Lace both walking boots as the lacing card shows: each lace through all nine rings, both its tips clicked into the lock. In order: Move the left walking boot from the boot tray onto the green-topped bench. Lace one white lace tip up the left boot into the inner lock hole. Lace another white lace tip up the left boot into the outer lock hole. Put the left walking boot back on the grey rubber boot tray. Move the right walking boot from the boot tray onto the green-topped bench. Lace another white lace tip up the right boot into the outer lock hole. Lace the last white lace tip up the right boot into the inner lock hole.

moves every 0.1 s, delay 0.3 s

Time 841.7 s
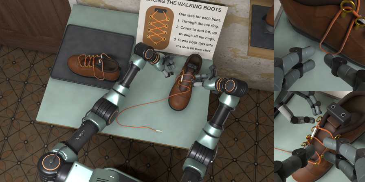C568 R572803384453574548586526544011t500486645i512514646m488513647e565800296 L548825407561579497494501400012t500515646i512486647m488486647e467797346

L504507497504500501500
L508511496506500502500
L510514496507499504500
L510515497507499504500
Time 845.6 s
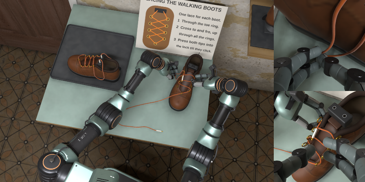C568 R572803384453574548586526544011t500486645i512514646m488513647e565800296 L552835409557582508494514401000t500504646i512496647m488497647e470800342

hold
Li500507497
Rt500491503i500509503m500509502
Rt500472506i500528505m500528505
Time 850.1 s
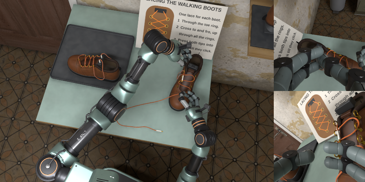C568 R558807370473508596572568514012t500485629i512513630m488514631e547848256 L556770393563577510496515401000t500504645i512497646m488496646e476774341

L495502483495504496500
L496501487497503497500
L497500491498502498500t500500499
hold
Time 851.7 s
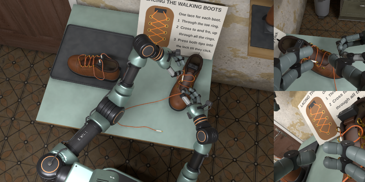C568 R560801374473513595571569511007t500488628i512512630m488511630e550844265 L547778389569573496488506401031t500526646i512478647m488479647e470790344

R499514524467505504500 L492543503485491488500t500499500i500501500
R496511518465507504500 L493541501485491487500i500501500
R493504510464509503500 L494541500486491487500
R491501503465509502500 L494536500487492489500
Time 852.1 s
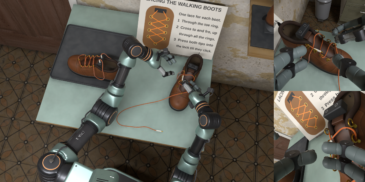C568 R562806384474538589567573488007t500488629i512511630m488512630e549835278 L542791394575566493495495400037t500528645i512473647m488475647e465802345

R491501500470507500500 L496526500490494492500
R492505500476504498500 L498515499494497495500
R494510501483502497500 L499506499
R496511503489500498500
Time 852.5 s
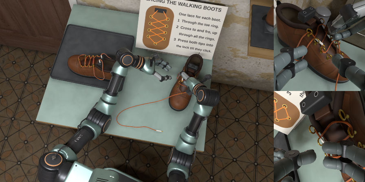C568 R559810389479578559557559442008t500487629i512512631m488512631e546813299 L539809395586549490505472404036t500527645i512474647m488474647e455821340

R498509503494499499500
R499505501497499499500
L500498498500499500500
hold
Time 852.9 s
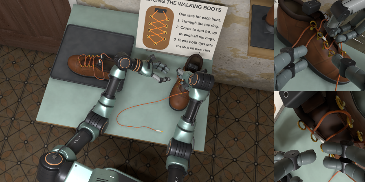C568 R557815390481590540556543430008t500487629i512512631m488512631e545805303 L539812395588546490506469405036t500527645i512474647m488474647e454822339

L500499499
hold
hold
R500500500497500499500
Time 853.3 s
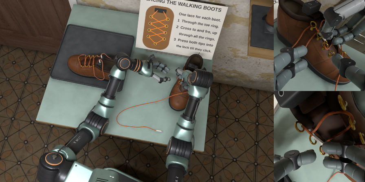C568 R557816390482591538557541429008t500487629i512512631m488512631e545804303 L539812395588546491507468405036t500527645i512474647m488474647e454823339

R499502500494500499500
R499503499492500498500
R499504499490501497500
R500504500492501498500
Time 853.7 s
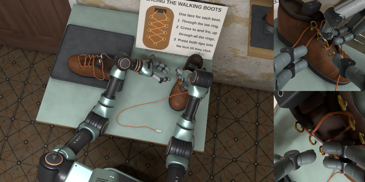C568 R557816390482592536557539428008t500487629i512512631m488512631e545802304 L539812395588546491507468405036t500527645i512474647m488474647e454822339

R500504501496500499500
R501504500
R500501500
R500500499
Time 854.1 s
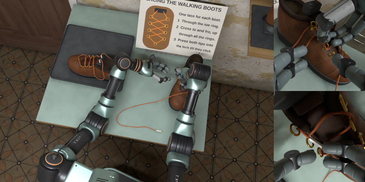C568 R557819390484596525557529423008t500487629i512512631m488512631e545795306 L539812395588546491507468405036t500527645i512474647m488474647e454822339

hold
hold
hold
hold
R500500498t500504500i500496500m500496500
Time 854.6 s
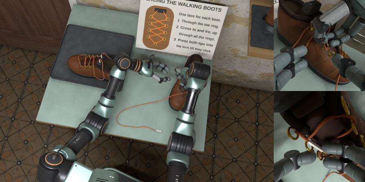C568 R557820391485596524558529424008t500487629i512512631m488512631e545795306 L539812395588546491507468405036t500527645i512474647m488474647e454822339

Rt500505500i500495500m500495500
Ri500495500m500495500
Rt500499500i500495500m500495500
Rt500501499i500498499m500498499
Rt500504498i500497498m500497498
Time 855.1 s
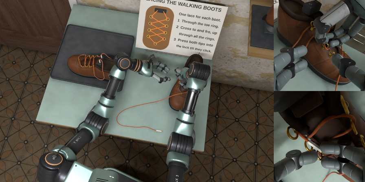C568 R557820390485596525558529424002t500490630i512508631m488509631e545796306 L539812395588546491507468405036t500527645i512474647m488474647e454822339

hold
Rt500505497i500497498m500497498
Rt500505497m500496498
hold
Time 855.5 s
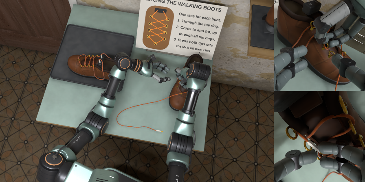C568 R557820390485596525558529424001t500489630i512507631m488508631e545796306 L539812395588546491507468405036t500527645i512474647m488474647e454822339

hold
hold
hold
hold
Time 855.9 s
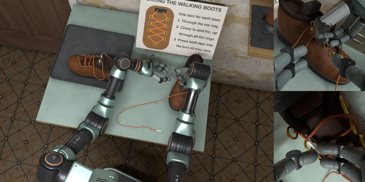C568 R557820390485596525558529424000t500489630i512505629m488508631e545796306 L539812395588546491507468405036t500527645i512474647m488474647e454822339

hold
hold
R501498498
R502497498
R503493497t500506497
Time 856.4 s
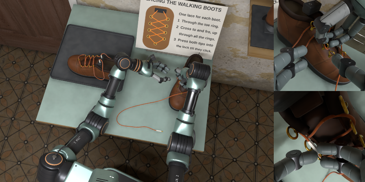C568 R557820390485596524558529424000t500489630i512505629m488508631e545796306 L539812395588546491507468405036t500527645i512474647m488474647e454822339

R503490498
R503487500i500498499m500497498
R502486502t500501500m500499500
R502488503t500499500i500498499m500500501
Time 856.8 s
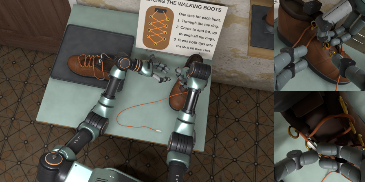C568 R558818390485596524558529424000t500492629i512505630m488505630e545795306 L539812395588546491507468405036t500527645i512474647m488474647e454822339

R501491503t500499501
R501494501
Ri500498499
Rt500501500
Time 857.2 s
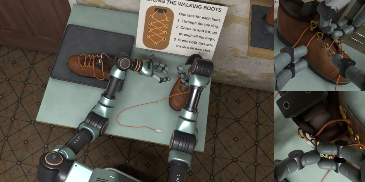C568 R559813392485596524558529424000t500492629i512505630m488504630e547789307 L539812395588546491507468405036t500527645i512474647m488474647e454822339

hold
Ri500497499
hold
hold
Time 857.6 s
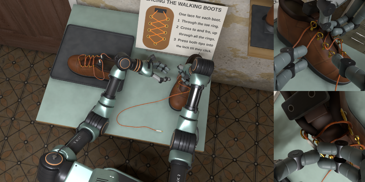C568 R559813392485596524558529424000t500492629i512505630m488505630e547788307 L539812395588546491507468405036t500527645i512474647m488474647e454822339

Ri500497498
hold
hold
hold
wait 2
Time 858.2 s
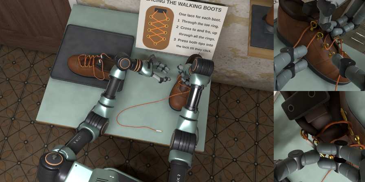C568 R559813392485596524558529424000t500492629i512505630m488505630e547788307 L539812395588546491507468405036t500527645i512474647m488474647e454822339

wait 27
L499498499
R500496500502498498500 L497496500
R502493501503495495500 L494492501
R504490504505492492500 L490487503500500501500
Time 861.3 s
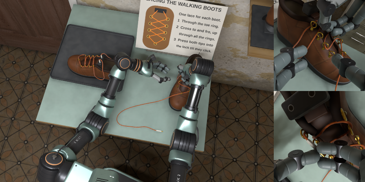C568 R559813392485596524558529424000t500492629i512505630m488505630e547788307 L539812395588546491507468405036t500527645i512474647m488474647e454822339

R505486506508489489500 L487481505500499502500
R506484508510486486500 L489476504498496505500
R505485508510485485500 L493472502496493508500
R505486508511484484500 L497468501495491511500
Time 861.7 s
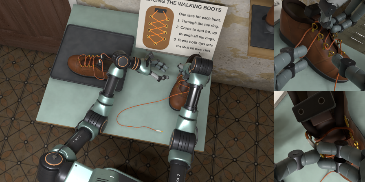C568 R561809394492595529569527432000t500492630i512505631m488505630e545788308 L536807397587548491508469405036t500527645i512474647m488474647e453820341

R505487508511484484500i500496497m500499499 L500467500495489513500
R503488507511483484500t500503498i500499500 L502468499494488514500
R501490506510483485500t500503498i500499500m500498499 L502470499495489514500
R499492505510483486500t500503498 L501476499496492511500
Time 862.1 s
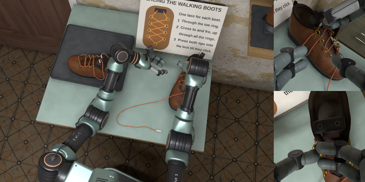C568 R564804398505591542587517453000t500492629i512503629m488504630e542792308 L534795398580560498524465409036t500527645i512474647m488474647e457811345

R499493504510483486500t500503498m500498499 L500484499497494507500
R498493503511482486500t500503498i500498499m500498499 L500492500
R497493502511482487500
R497494501511482487500
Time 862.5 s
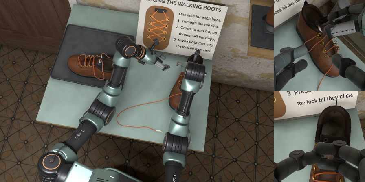C568 R564800401512582556598501478000t500494628i512503629m488503629e539799306 L534786399570572504541465416036t500527645i512474647m488474647e464799347

R497495499511482487500t500501500i500500501m500500501
R497495498511482487500
R497496499511482487500
R497496499511483486500i500499500
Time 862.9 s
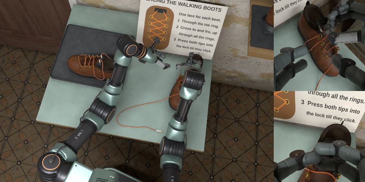C568 R563798402510570571599483503000t500494628i512503629m488503630e537808303 L534786399569572504542465416036t500527645i512474647m488474647e464798347

R497496497512483486500m500499499
R497496495512485485500
R497496494513486484500
R495496494513487483500 L502499498500500501500
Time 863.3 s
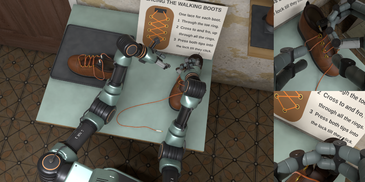C568 R562796402505559581591464520000t500494629i512503630m488504631e537813301 L534786399569572505542465416036t500527645i512474647m488474647e464798347

R496496494513488483500 L505501499500500502500
R496497495512490485500 L511503499500500503500
R497497495510492487500 L516505499500500504500
R498498496506494492500 L518506498499501504500
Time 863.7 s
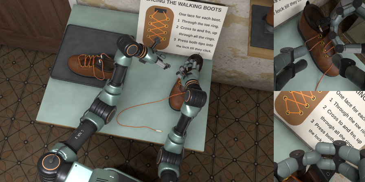C568 R560794400500542591572437529000t500494629i512503630m488504630e535823294 L535786399568573504542466416036t500527645i512474647m488474647e465797347

R499498498503496496500 L519506498499501504500
R499499499 L516505499500500504500
R499499499 L511504499500500503500
L506501499500500502500
